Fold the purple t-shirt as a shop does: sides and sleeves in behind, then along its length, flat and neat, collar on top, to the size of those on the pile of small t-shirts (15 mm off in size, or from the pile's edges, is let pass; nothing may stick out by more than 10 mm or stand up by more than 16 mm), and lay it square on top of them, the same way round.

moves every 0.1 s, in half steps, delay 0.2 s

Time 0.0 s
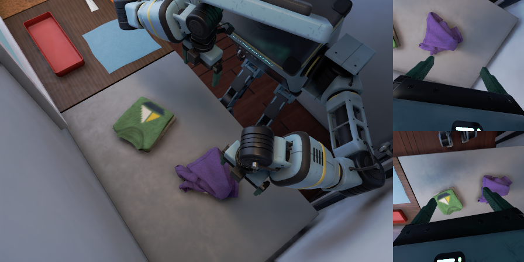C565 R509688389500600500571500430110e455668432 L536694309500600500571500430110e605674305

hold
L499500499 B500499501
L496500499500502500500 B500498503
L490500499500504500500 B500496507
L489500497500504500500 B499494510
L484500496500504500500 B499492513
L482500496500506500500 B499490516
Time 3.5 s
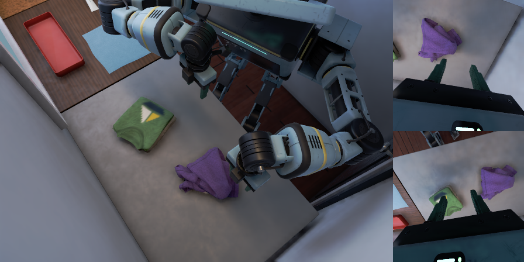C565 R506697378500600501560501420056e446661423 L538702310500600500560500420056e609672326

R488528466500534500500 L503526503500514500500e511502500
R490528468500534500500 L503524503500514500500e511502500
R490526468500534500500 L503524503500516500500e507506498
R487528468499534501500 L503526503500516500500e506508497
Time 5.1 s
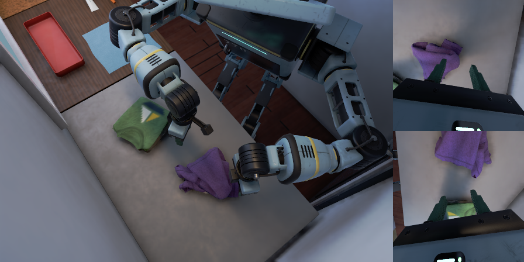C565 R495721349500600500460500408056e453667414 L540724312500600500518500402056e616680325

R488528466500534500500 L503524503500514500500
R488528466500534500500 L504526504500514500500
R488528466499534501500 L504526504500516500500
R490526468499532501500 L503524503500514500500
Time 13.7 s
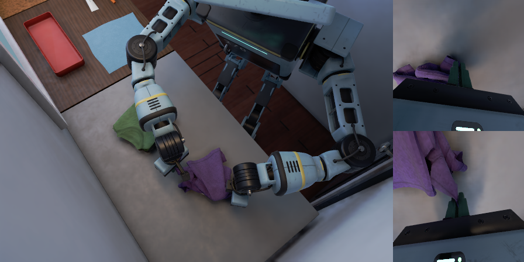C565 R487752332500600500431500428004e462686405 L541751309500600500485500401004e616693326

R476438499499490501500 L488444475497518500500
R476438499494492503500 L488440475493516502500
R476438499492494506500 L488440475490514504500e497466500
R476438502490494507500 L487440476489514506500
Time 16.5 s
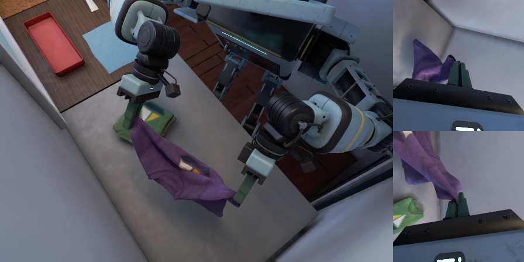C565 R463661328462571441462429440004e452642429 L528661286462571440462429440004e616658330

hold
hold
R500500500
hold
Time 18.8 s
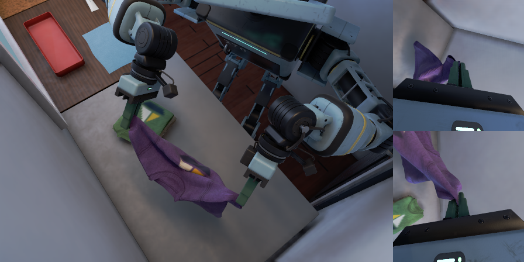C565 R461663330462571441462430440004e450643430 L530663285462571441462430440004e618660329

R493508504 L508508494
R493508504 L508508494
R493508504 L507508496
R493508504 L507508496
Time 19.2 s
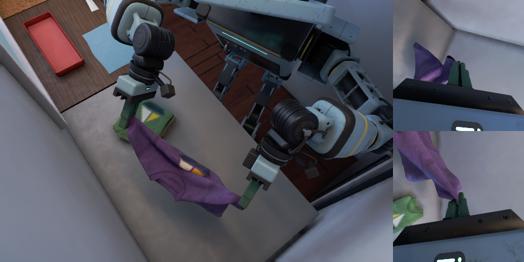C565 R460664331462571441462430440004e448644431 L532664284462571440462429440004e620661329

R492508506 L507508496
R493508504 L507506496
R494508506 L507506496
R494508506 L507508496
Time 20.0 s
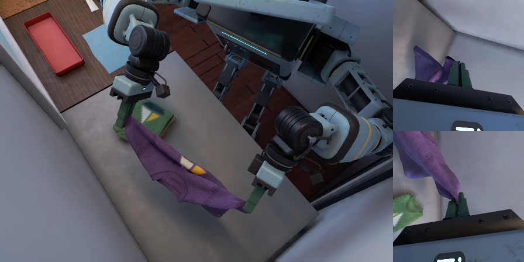C565 R457668333462571441462430440004e445646433 L535668282462571440462429440004e623663329

R500500500
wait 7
R493500493500502500500 L491500489500502500500
R484500485 L481500473
R476504473500502500500 L473504459500502500500
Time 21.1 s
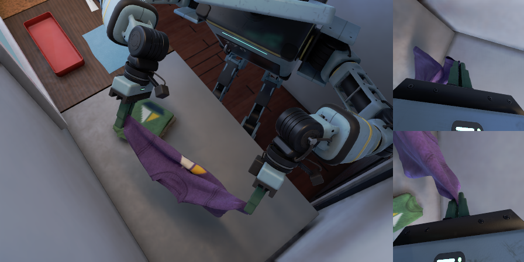C565 R456668333462571441462430440004e445647434 L535668282462571441462430440004e624664329

R471506469500504500500 L465506452
R471508469500504500500 L465508452497504500500
R474508472500504500500 L468508455497504500500
R477508475 L471510458499504501500e462498499
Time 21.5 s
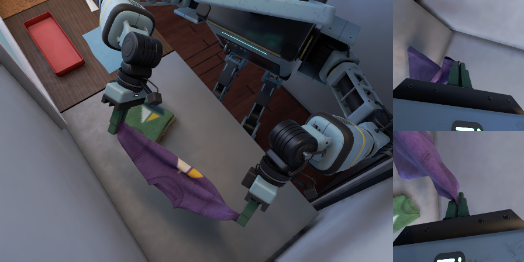C565 R452669328461571442460430441004e446648430 L530669274461572442461430440004e617664328

R480510478499504501500 L474512461499504501500e466496501
R481514482e507504487 L477512466499504501500
R486516483499504499500e507502490 L478514471500504500500
R486516486499504499500 L481516473500504500500
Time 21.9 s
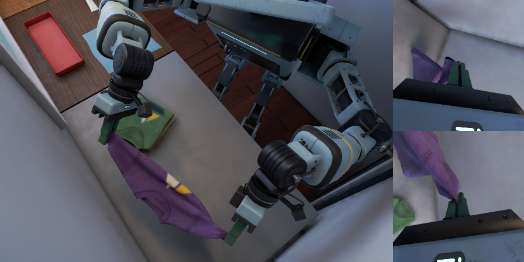C565 R447671323460571443459430441004e448650426 L524671266460571442459430442004e608664328

R487518487500504500500 L484518476
R489516489 L486518480499504501500
R493518490500504500500 L488520483
R493520493 L490520487500504500500
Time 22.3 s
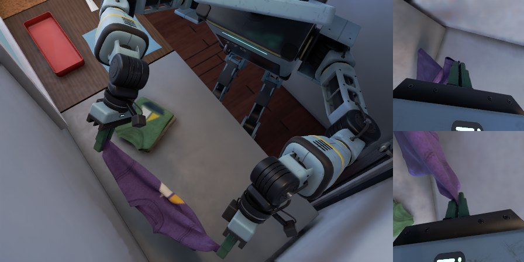C565 R443674319458571444457430443004e450651424 L519674259458571444457430443004e602665328

R496522496500504500500 L491520489499504499500
R496522499499504501500 L494520492499504499500
R499522499500504500500 L497522497
R500524503501502499500 L501524501500502497500
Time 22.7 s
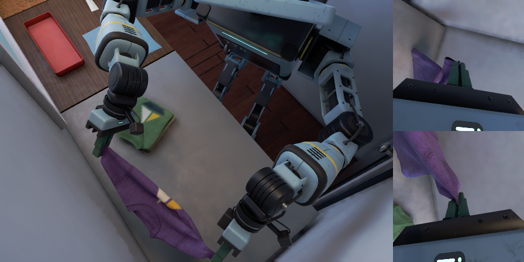C565 R441679317456571445455430444004e450653422 L516679256456571445455430445004e599667328

R504526507504502496500 L506526506498502493500
R507530510504500496500 L509532511501500490500
R513534513506500497500 L512536514500500489500
R514538517507500496500 L514536517500500489500
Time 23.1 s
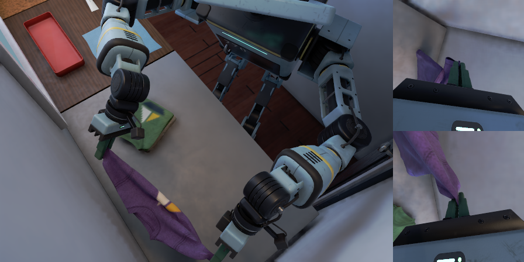C565 R442684318456572446454430445004e449655422 L516683255457572445453430446004e600670327

R516538521506500494500 L517536520500500489500
R516536521506500494500 L516534521501500487500
R514532520508500494500 L514532520503500489500
R516530518508500494500 L516530518503498489500
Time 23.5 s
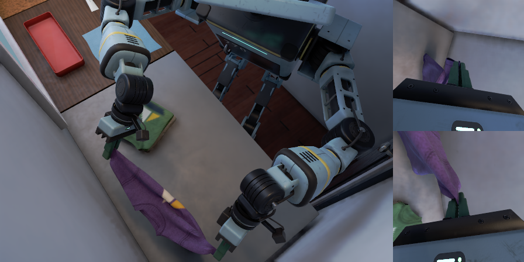C565 R445692321458576450451435442004e447658423 L520692259464575445447435445004e603672327

R517530520507500493500 L516530518503498489500
R516528521507500493500 L516528521503498489500
R516528521508500494500 L517528522503498489500e513496498
R519528521508500494500 L520528522503498489500e510496498
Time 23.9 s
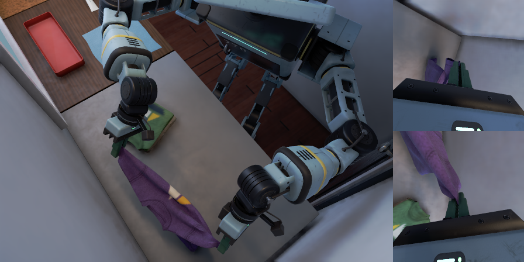C565 R448699326462580454449440438004e445660424 L523699263471579446442441444004e606674326

R520528522507500493500 L520526522503498489500
R519526524507500493500 L520526522504498487500
R519526524508500494500 L519526524504498487500
R520526525508500494500 L520526525503498489500
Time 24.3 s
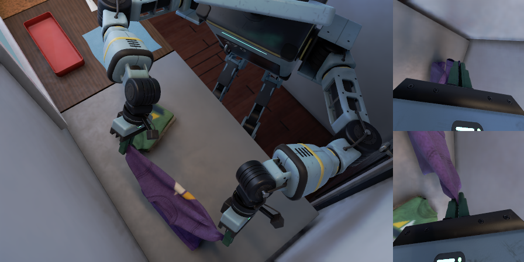C565 R452705330466584459446446435004e443661425 L527705268479582447439447442004e609674326

R520524522506500494500 L520524522503498491500
R512514514504500496500 L512514514503498494500
hold
R500500500
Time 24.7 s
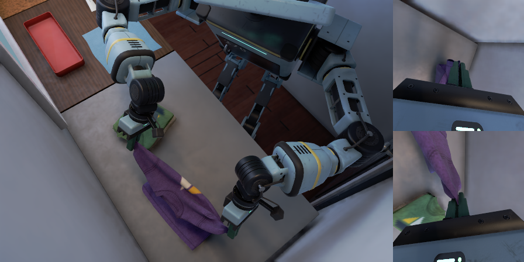C565 R456711335470588463444452433004e442663427 L531711273486585449436453440004e611676326

hold
hold
hold
R509510511503500497500 L509510511500500494500
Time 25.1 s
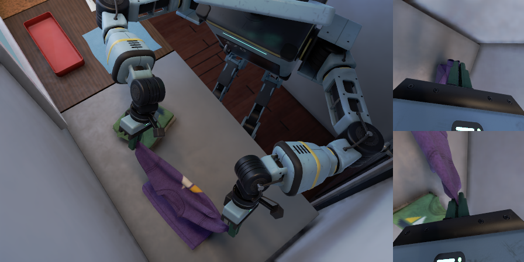C565 R457712336470588464444453432004e442663427 L532711274488585449436454439004e611676326

R517520522506500494500 L519520521503498489500
R520524525507500496500 L523526525504498487500
R520524525508500494500e496502504 L522524527503498489500
R522526527508500494500e496502504 L523524525503498489500
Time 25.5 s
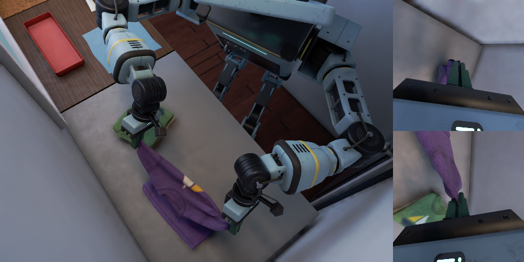C565 R459714338472590466443456431004e441664427 L533713276491586450434457438004e612676326

R522526527507500493500e494504506 L522524524503498489500
R522528527507500493500 L520526525504498487500
R520524525508500494500 L520524525504498487500
R520524525508500494500 L522524524504496490500
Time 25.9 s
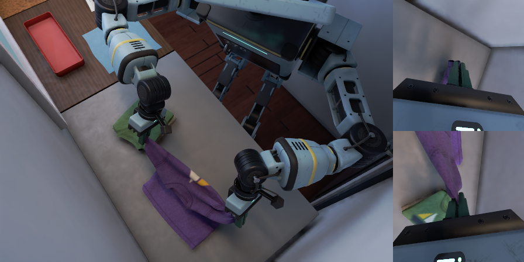C565 R463719344476593471441462429004e440665428 L538719282499587451432464436004e614677326

R522524524508500494500 L522524524504496490500
R522524524507500493500 L522524524504498490500
R519524524506500494500 L520524525503498491500
R519526524506500494500 L520526525503498491500
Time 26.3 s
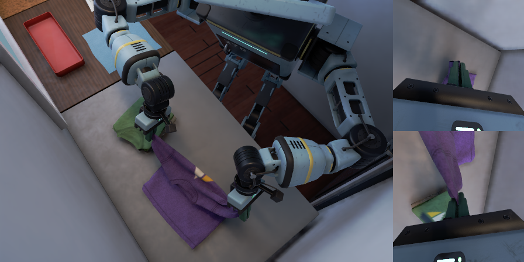C565 R468725349480595476439469427004e439667429 L543724287507588454431471434004e615679325

R519526524507500496500 L519524524503496491500
R519524524507500496500 L520524522504496493500e506502500
R522524524506500494500 L522524524504496493500e506500500
R522524524506500494500 L520522525503498494500
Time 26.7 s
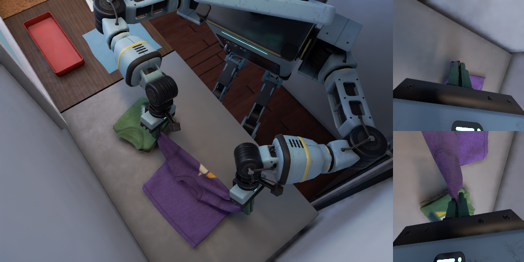C565 R472730355484597481438475426004e438670429 L547730292514588455430477432004e616681325

R520522525504500496500 L520522525501498493500
R519522524506500497500 L520524522503496491500
R520524525507500496500 L519524524504496493500
R520526525506500494500 L520524525504496493500
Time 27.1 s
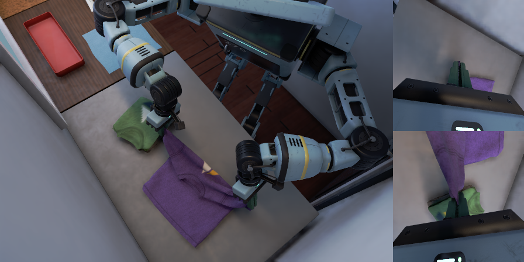C565 R477735360487598484437480425004e437672430 L552735298519588457431481430004e618682325

R520526525506500494500e497504503 L523524525504496493500
R519524524507500496500e499502501 L522524524503498491500
R522522524507500496500e501512496 L520524525503498491500
R522524524506500494500e500518497 L520524525504496493500
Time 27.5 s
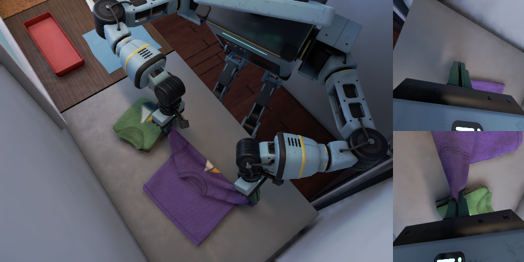C565 R481741365491599489437485424004e437675430 L556740303525588460432487428004e619684325

R520524525506500494500e499516499 L522522524504496493500
R520520525504500496500e499510501 L522518524503496494500e504510501
R520522525506500497500 L522524527504498493500e504506501
R520520522504500496500 L519520524503498494500
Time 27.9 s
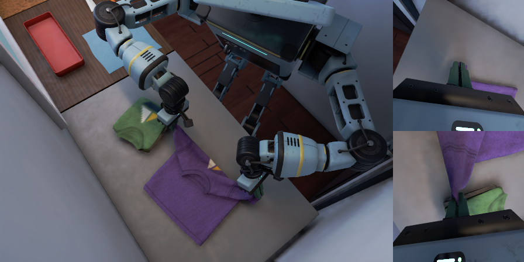C565 R485746370494600493436491423004e436677430 L560745308530588463433492426004e620686325

R522528527506500494500 L522528527503498494500
R520520525504500496500 L522520524503496497500
R520522525 L522522524504496496500
R522522524503500497500 L520522525504498496500
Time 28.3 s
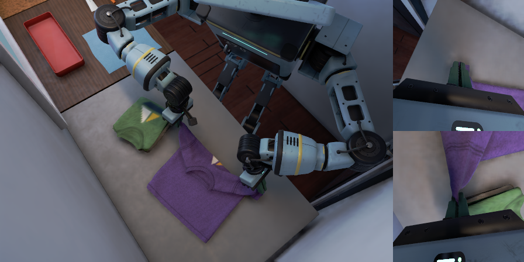C565 R490751376497600497436496423004e436680430 L565750314535587465434496425004e621688326

R520522522504500496500 L519522524501498496500
R517518520 L517516520501498496500
R512512514504500499500 L512512514
R504506507 L506506508
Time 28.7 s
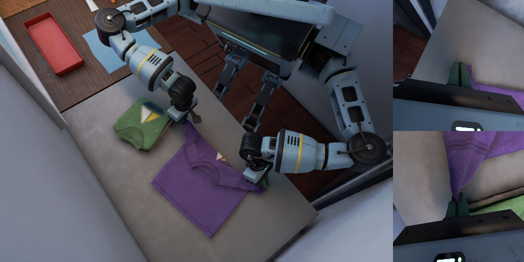C565 R494756381500600499436499423003e436684430 L570755319538587467436499423004e623691326

L503504503
R500500500
hold
hold
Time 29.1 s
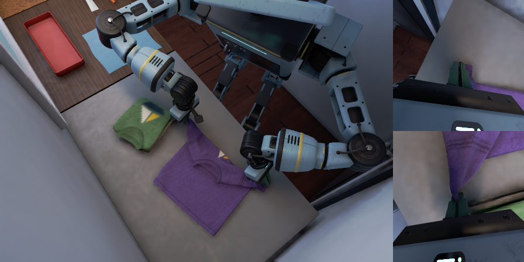C565 R496758383500600501436501423003e436685429 L571756321539586468436500423004e624692326

L500500500
hold
hold
hold
L500500500
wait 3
R500500500500500500540 L500500500500500500540
R500500500500500500540 L500500500500500500540
R500500500500500500540 L500500500500500500532
hold
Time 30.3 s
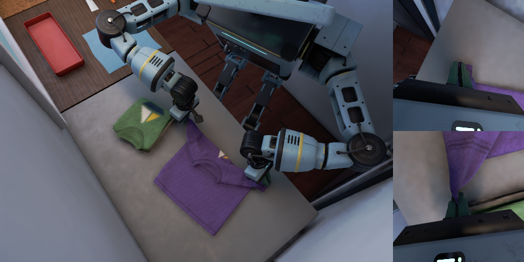C565 R496757383500600501436501423005e436685429 L571756321539586468436500423013e624692326

hold
hold
hold
hold
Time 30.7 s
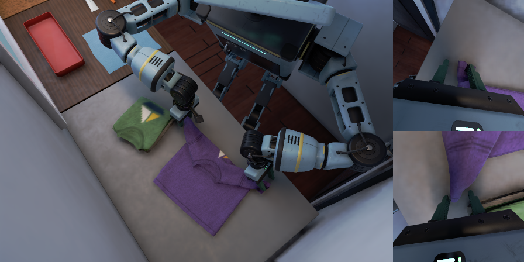C565 R496757383500600501436501423045e436685429 L571756321539586468436500423045e624692326

R500480500 L500482500e499480499
R500458500 L500462500e500456497
R500444500497496500500 L497446503501500501500e499442499
R500440503500490500500 L494442506503500503500e499434501
R500446500500480500500 L493448504506500506500e501440504
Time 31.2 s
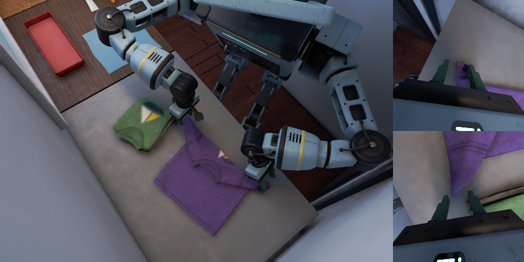C565 R496752383500600501436501423045e436682430 L571751321539586468436500423045e624687326

R500458497500470500500 L490458504509500508500
R501464496500466500500 L490464504510498510500
R503466494500464500500 L489466503509498511500
R504468493500464500500 L486470503509500511500
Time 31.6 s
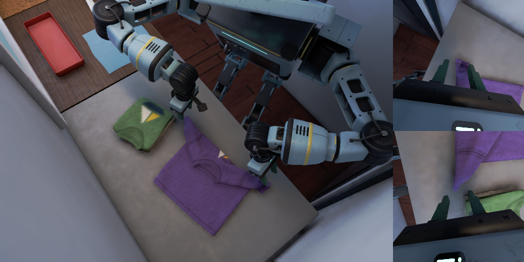C565 R496741383500600500451500413045e436676431 L569740322534590472436500423045e625676327

R504470493500466500500 L486470503509500511500
R504470490500466500500 L484472502509500511500
R505472489501464501500 L482474502511500511500
R507476487500464500500 L482478502510500510500
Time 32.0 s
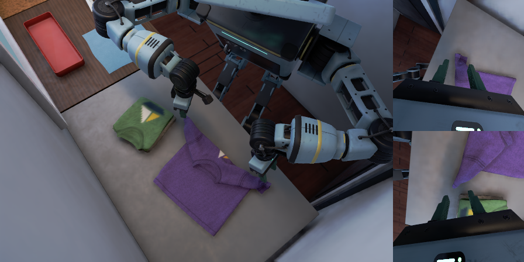C565 R497734381500600500475500403045e437673430 L566733323526594478436500423045e628674327

R505478486500466500500 L480478500509500511500
R505480486500466500500 L477480500509500511500
R507480484500464500500 L477480500509500511500
R508482483500464500500e511488489 L476484499509500511500
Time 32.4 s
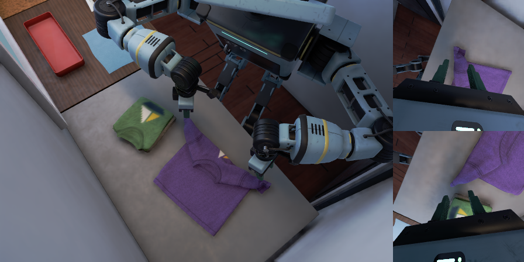C565 R498729379500600501499501400045e438671428 L563728323520597484436500423045e629673328

R508486480500466500500 L476486499509500511500e499490501
R510488479500466500500 L476488499509500511500e494494500
R510490479500466500500 L473490499509500511500e493500499
R511492477500464500500 L472496498510500510500
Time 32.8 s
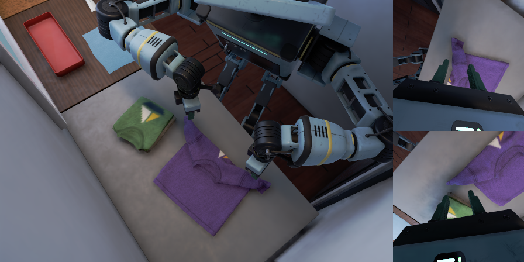C565 R500725375500600501528501404045e441670425 L557724323510599492436500423045e628672328

R511496477500466500500 L470496496509500511500
R508496480499472501500 L475496498507500510500
R505498486500480500500 L483500500506500506500
R504500493499490499500 L492500500503500503500
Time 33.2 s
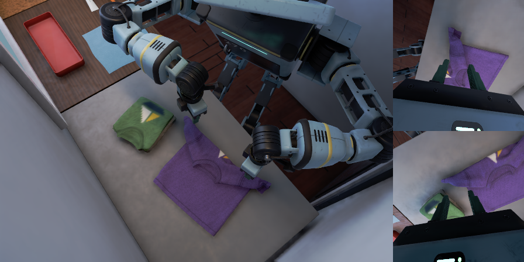C565 R502723370500600501552501415045e444670421 L551723323502600498436500423045e626672327

hold
R500500500500500500500
hold
R500502500500502500489 L500502500500500500489
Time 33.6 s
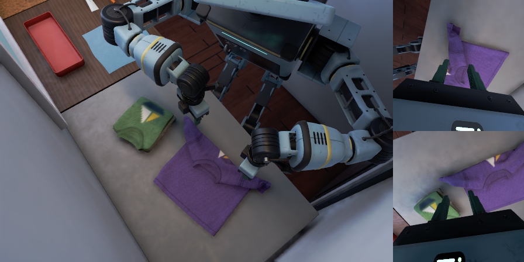C565 R503723368500600500558500418045e445670420 L549723323501600500436501423045e625673327

R499506496500508500500 L497506500
R500512492501516501500 L496512499
R501520487503524500500 L493520499501500499500
R501524482503530500500 L490524499
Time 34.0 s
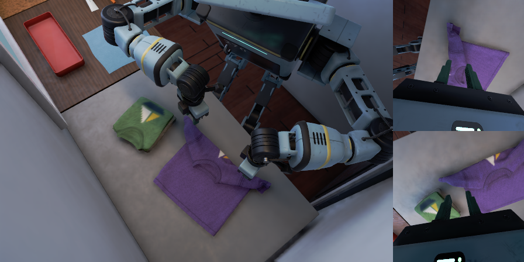C565 R503723368500600500556500417034e445670420 L549723323500600500436501423034e625673327

R500526480501534499500 L489526497501500499500
R500526480501536499500 L490528499501500499500
R500528480503536500500 L490528499501500499500
R501528482503534500500 L490528499501500499500
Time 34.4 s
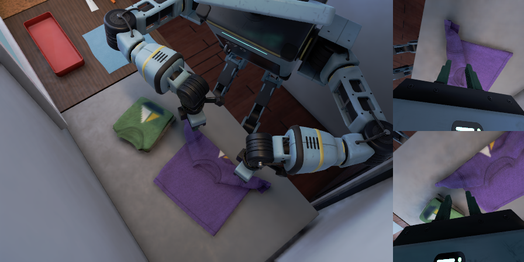C565 R503728364500600502537502407034e447673417 L547728322501600501436502423034e623675327

R503526480503534500500 L490528499501502499500
R501526482501534501500 L489526500501502499500
R501528482501534501500 L489526500501500499500e487506499
R501528482503534500500 L490526499501500499500e487504499
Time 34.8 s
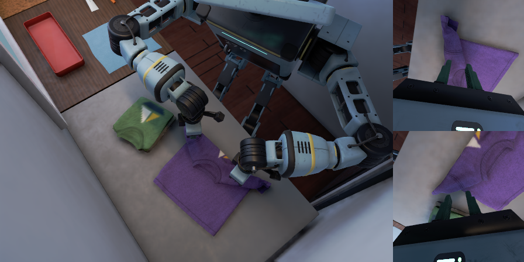C565 R503735360501600504507504400034e450676415 L544735322503600503435504424034e620678326

R501526479501536499500 L489526497
R500528480503536500500 L490528499503500497500
R500524480503534500500e511504491 L489526497
R501526482503534500500e511506491 L490528499503500500500
